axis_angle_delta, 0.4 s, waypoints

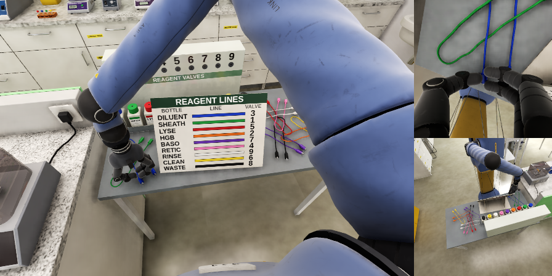R 565 145 830, 0 0 -100, 30 -95 0, 2, tips 0 -13 159, 15 11 160, -15 13 160. Base. Camera 132 -21 1508, 62 -16 -77, -25 -97 0

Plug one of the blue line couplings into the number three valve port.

position: -0.2 0.9 1.5; gripper: 2.9; thumb: 0.0 -1.4 0.0; index: 0.0 1.5 0.0; middle: 0.0 1.2 0.0
base: 0.0 0.0 0.0
